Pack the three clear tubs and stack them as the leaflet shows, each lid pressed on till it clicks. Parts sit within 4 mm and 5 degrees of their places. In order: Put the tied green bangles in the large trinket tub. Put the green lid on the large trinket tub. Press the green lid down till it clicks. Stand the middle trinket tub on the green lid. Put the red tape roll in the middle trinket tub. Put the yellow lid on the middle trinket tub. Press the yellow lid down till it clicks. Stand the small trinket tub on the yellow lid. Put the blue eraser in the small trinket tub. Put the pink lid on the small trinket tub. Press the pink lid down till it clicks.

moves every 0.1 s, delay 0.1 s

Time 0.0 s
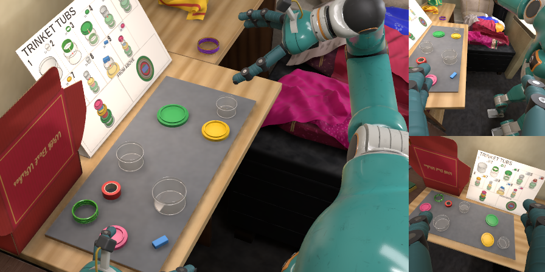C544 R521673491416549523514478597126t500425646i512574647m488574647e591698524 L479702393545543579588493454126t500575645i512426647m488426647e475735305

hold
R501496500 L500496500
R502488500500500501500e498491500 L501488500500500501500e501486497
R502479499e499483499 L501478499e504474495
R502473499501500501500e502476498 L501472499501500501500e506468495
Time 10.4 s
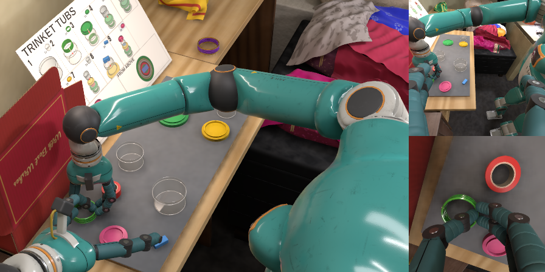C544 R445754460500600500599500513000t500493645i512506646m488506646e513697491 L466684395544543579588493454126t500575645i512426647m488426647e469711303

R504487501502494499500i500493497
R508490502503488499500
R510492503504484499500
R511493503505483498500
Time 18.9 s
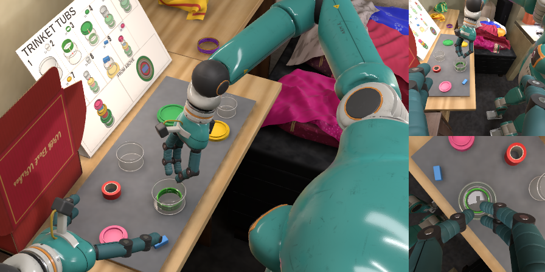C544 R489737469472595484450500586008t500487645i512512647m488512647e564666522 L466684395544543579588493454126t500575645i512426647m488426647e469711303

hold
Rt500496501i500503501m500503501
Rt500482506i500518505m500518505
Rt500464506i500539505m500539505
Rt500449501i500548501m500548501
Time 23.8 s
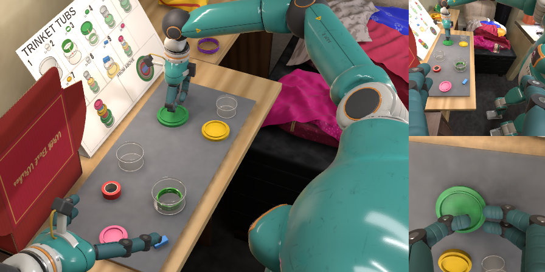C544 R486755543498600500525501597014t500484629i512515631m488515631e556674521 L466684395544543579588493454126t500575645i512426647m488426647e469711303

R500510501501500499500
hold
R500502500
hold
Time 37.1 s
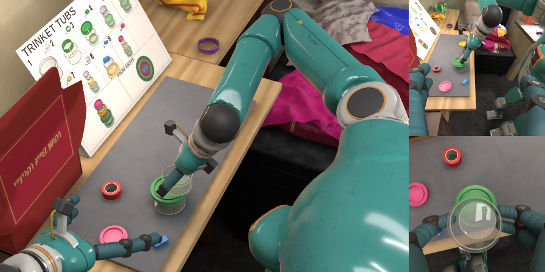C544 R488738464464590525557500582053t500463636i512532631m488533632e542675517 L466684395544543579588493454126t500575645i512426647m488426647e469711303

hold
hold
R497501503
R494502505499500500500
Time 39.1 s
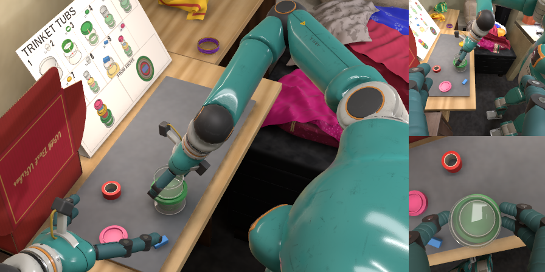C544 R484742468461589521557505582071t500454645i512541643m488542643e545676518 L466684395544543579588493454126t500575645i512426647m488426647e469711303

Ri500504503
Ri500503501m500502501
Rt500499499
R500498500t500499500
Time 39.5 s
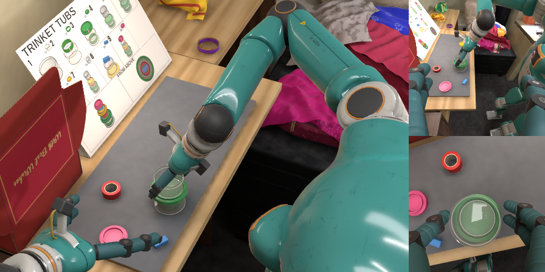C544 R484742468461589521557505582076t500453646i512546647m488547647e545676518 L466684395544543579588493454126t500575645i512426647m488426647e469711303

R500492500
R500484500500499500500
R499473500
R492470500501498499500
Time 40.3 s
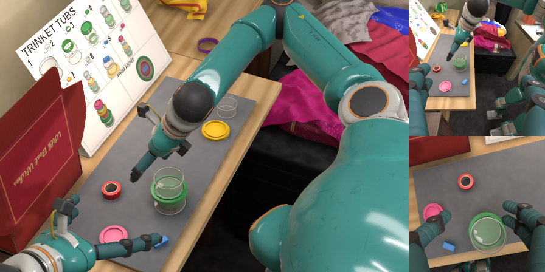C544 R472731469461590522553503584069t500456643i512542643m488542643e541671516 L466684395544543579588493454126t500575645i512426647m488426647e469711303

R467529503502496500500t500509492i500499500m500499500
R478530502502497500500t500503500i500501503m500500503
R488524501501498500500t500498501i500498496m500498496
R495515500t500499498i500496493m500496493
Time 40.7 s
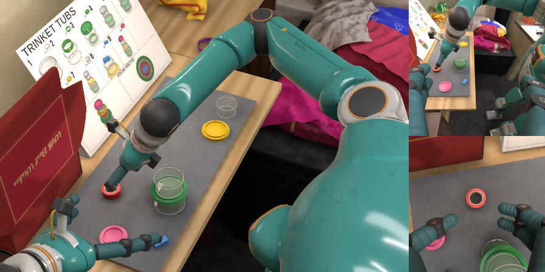C544 R459742470461590522549500587053t500466635i512536638m488536638e532677512 L466684395544543579588493454126t500575645i512426647m488426647e469711303

R499507500t500502494i500497494m500497494
Rt500502498i500501501m500501501
Rt500499500i500500499m500500499
Rt500501500
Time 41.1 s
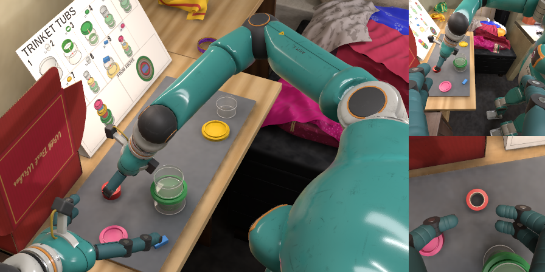C544 R458745470461590522549500587049t500466631i512532632m488532632e531680511 L466684395544543579588493454126t500575645i512426647m488426647e469711303

R499501501499500498500t500501501i500497498m500498498
R496503502497500494500t500502498i500500499m500500499
R492505504494500490500
R491508505492499486500i500501500m500501500
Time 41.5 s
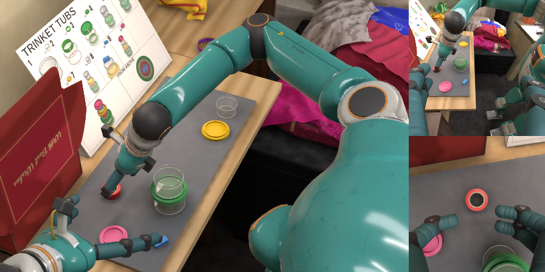C544 R457746471467592519549500587047t500467631i512531630m488531630e531680511 L466684395544543579588493454126t500575645i512426647m488426647e469711303

R490509505491499484500
R489510505491500484500
R490510505491500485500
R493511504493500488500
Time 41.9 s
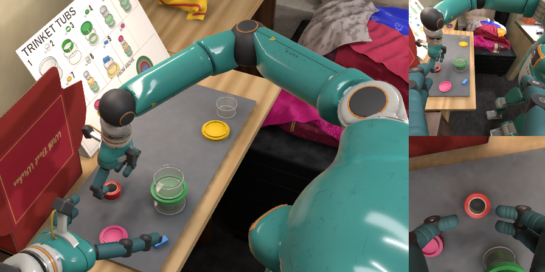C544 R453751473490599506549500587047t500468630i512532630m488532630e525681506 L466684395544543579588493454126t500575645i512426647m488426647e469711303

R495512503495500492500
R497513501
R499510500
R500505500
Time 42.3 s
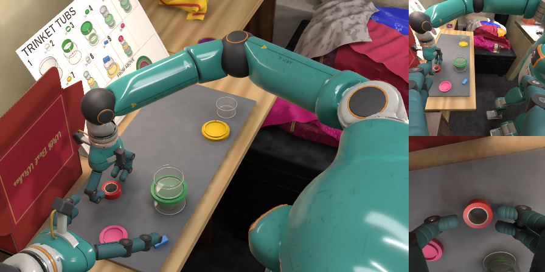C544 R452756474500600500548500587047t500468630i512532630m488532630e520684502 L466684395544543579588493454126t500575645i512426647m488426647e469711303

hold
hold
Rt500504500i500495501m500495501
hold
Rt500505500i500495500m500495500
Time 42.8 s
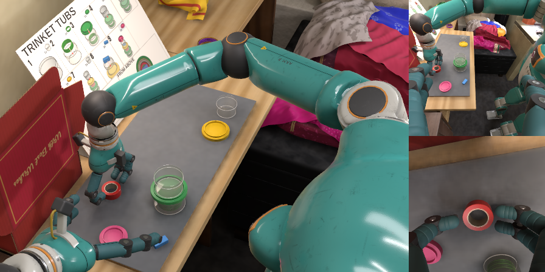C544 R452757474500600500549500587046t500468630i512531630m488531630e520685502 L466684395544543579588493454126t500575645i512426647m488426647e469711303

Rt500505500i500495500m500495500
Ri500495500m500495500
Rt500503500i500495500m500495500
Rt500498500i500499500m500499500
Rt500500499i500498499m500498499
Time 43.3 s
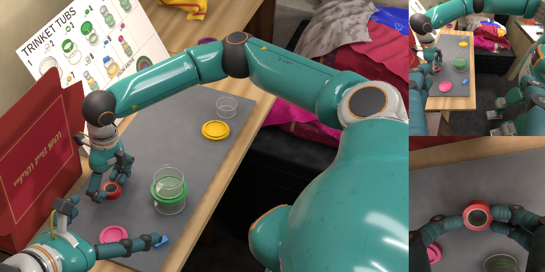C544 R452756474500600500549500587034t500474630i512524631m488524631e520685502 L466684395544543579588493454126t500575645i512426647m488426647e469711303

R500501500t500503498i500497498m500497498
Rt500502499
Rt500504499i500496499m500496499
Rt500505498
Rt500506498i500495499m500495499
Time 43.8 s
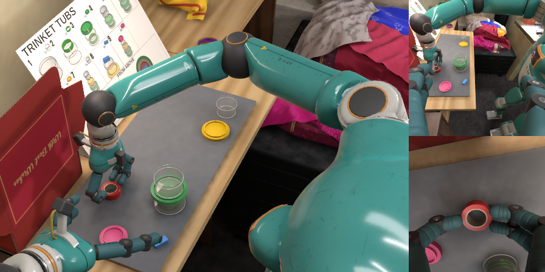C544 R452756474500600500549500587034t500473630i512523631m488523631e520685502 L466684395544543579588493454126t500575645i512426647m488426647e469711303

Ri500495498m500495498
hold
R500498500
R500492500
R501483500
R503472499
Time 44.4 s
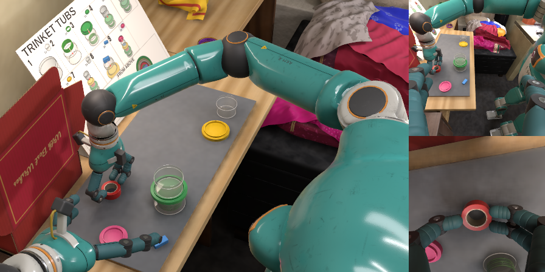C544 R452755474500600500549500587033t500473630i512523631m488523631e520684502 L466684395544543579588493454126t500575645i512426647m488426647e469711303

R508464497
R518462496
R528465493500499499500
R538470491
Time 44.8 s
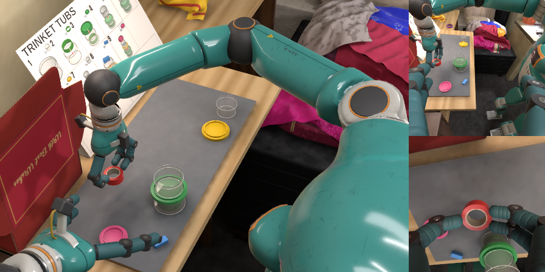C544 R456741473499600500549500587033t500473630i512523631m488523631e523677506 L466684395544543579588493454126t500575645i512426647m488426647e469711303

R544474489e526481517
R547477488
R546482488
R543496489500500499500
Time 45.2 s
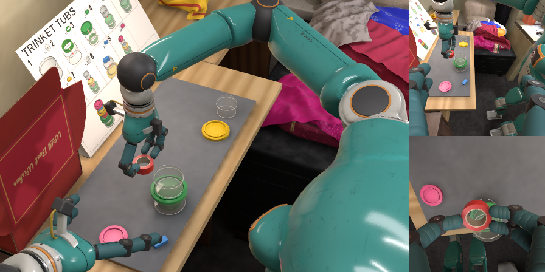C544 R471730469499600500548500588033t500473630i512523631m488523631e534669513 L466684395544543579588493454126t500575645i512426647m488426647e469711303

R535507491
R522511495
R511510497
hold
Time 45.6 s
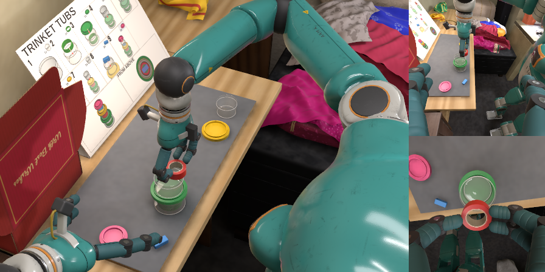C544 R489729464499600500548500588033t500473630i512523631m488523631e542668517 L466684395544543579588493454126t500575645i512426647m488426647e469711303

hold
R500500500
hold
R499501501
R497501502
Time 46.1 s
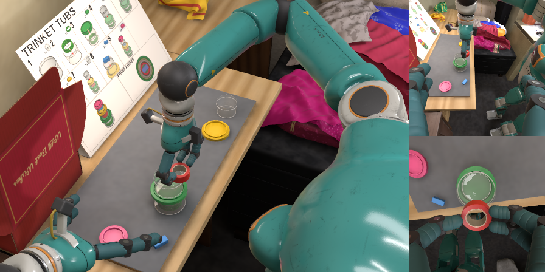C544 R490731464500600500548500588033t500473630i512523631m488523631e543668517 L466684395544543579588493454126t500575645i512426647m488426647e469711303

R493502504
R489503506
R488504507
R491503506
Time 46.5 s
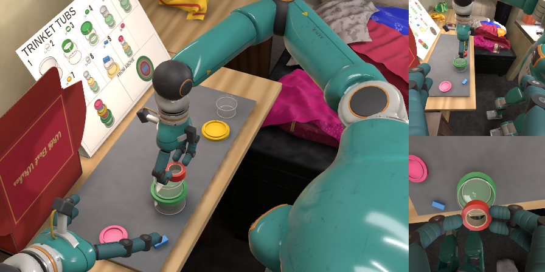C544 R487731466500600500548500588033t500473630i512523631m488523631e542669516 L466684395544543579588493454126t500575645i512426647m488426647e469711303

R494503504
R497505501
R499507500
R500509500
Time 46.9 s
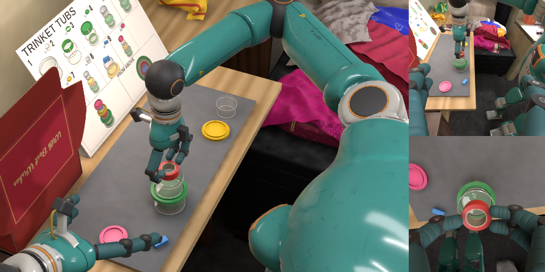C544 R484733467500600500548500588033t500473630i512523631m488523631e541670516 L466684395544543579588493454126t500575645i512426647m488426647e469711303

R500509500
R500508500
R500505500t500504498i500497499m500497499
Rt500501500i500499500m500499500
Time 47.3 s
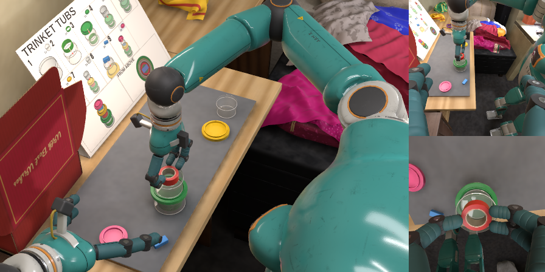C544 R484737467500600500548500588033t500473630i512523631m488523631e540672516 L466684395544543579588493454126t500575645i512426647m488426647e469711303

Rt500499500i500501500m500501500
R500500500t500497500i500503500m500503500
hold
Rt500499500i500503500m500503500
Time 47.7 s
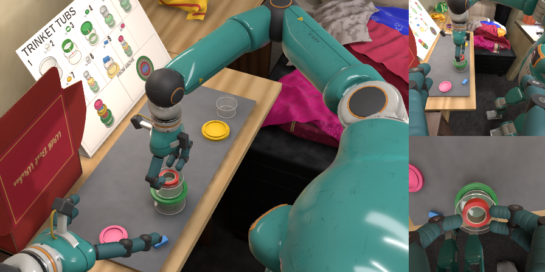C544 R484738467500600500548500588035t500472630i512524631m488524631e540672516 L466684395544543579588493454126t500575645i512426647m488426647e469711303

hold
hold
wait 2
R500495500501502500500
R502489502501504501500
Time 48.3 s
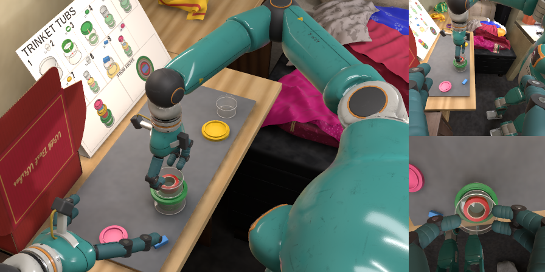C544 R484738467500600500548500588039t500471630i512527631m488527631e540672516 L466684395544543579588493454126t500575645i512426647m488426647e469711303

R506488510503507502500
R511491519504511503500t500507500i500495500m500495500
R515497526505514504500t500513500i500488500m500488500e526487509
R518503531506515504500t500503499i500498499m500498499
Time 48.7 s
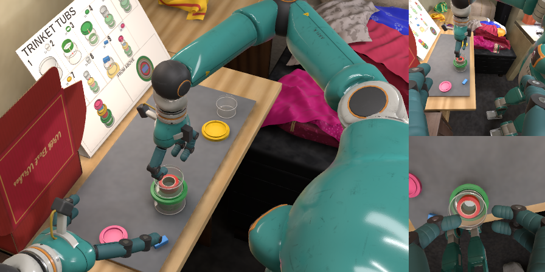C544 R486733472497600504557498582037t500472630i512526631m488526631e545669518 L466684395544543579588493454126t500575645i512426647m488426647e469711303

R519504532506516504500t500500499i500497499m500498499
R519505532506516505500t500500499i500495500m500495500
R519505533507515505500t500502500i500495500m500495500
R519505532507515504500t500504500i500495500m500495500
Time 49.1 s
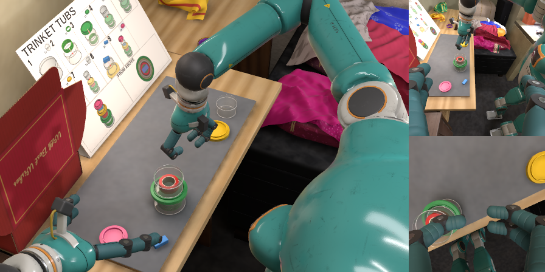C544 R494734486492599515575496566025t500478629i512520630m488520630e558665521 L466684395544543579588493454126t500575645i512426647m488426647e469711303

R519504532506516504500t500504500i500498500
R519505532506516504500t500504500
R518508531506515504500t500500499i500499500
R517511530506515504500t500501499i500497499m500497499
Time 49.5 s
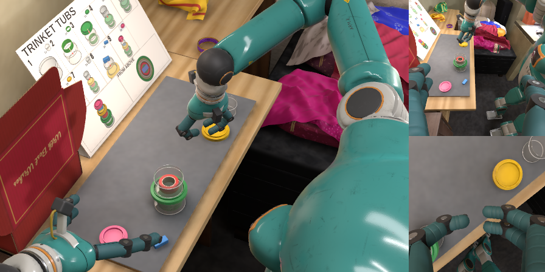C544 R503736500491596526589496546016t500482629i512515631m488515630e571661522 L466684395544543579588493454126t500575645i512426647m488426647e469711303

R515514528506515504500i500499500m500499500
R513516524506514504500t500503499i500498499m500498499
R510514517504511503500t500501501i500501501m500501501
R506510511503507502500
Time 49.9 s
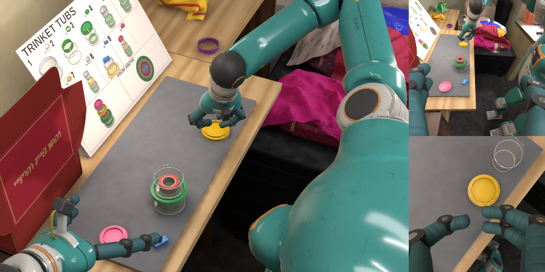C544 R510742513492593536597499525014t500483628i512514630m488514630e577661522 L466684395544543579588493454126t500575645i512426647m488426647e469711303

Rt500500501
R501502501i500501500
hold
R500500500
R500500500499500500500
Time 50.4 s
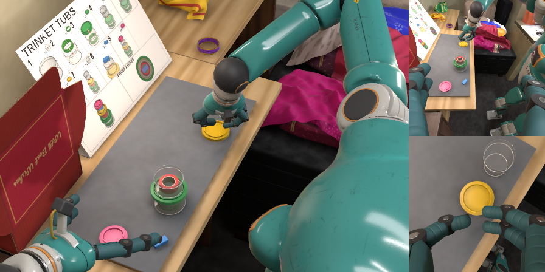C544 R512745516493592539598500519014t500484629i512515631m488515631e578661522 L466684395544543579588493454126t500575645i512426647m488426647e469711303

R501503503495500499500
R503506507491500498500
R504509511487500498500
R504511513484500497500
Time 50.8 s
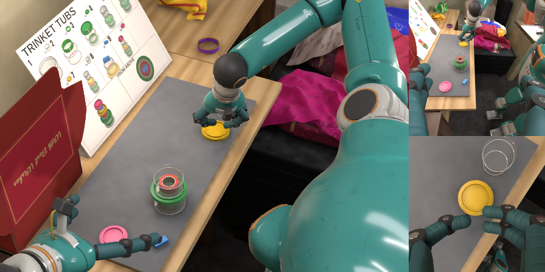C544 R512746517494594533598500519014t500484629i512515631m488515631e579660522 L466684395544543579588493454126t500575645i512426647m488426647e469711303

R504512514483500497500
R504512514483500498500
R503512511486499498500
R502513508491499499500
